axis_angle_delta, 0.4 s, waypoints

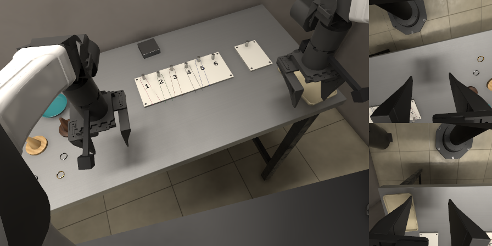R 342 -250 108, -1 -1 -100, -1 100 -1, 75. L 340 246 114, 1 0 -100, -1 100 0, 75. Camera 57 104 627, 50 -7 -86, -23 -97 -6

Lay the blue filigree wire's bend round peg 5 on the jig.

done
